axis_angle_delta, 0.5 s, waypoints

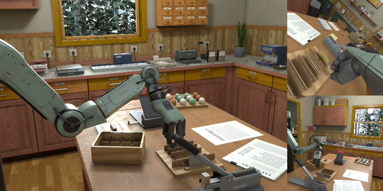R 520 406 111, -3 -3 -100, 90 -44 -1, 8, tips 19 43 149, 31 69 150, 8 69 150, -13 48 79. Base. Camera 865 -515 574, -43 86 -27, 90 44 -2

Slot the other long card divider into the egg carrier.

position: 2.5 -0.5 -2.0; rotation: 0.11 -0.10 -0.99 19.7; thumb: 0.0 0.0 0.0; index: 0.0 0.0 0.0; middle: 0.0 0.0 0.0; ring: 0.0 0.0 0.0
base: 0.0 0.0 0.0
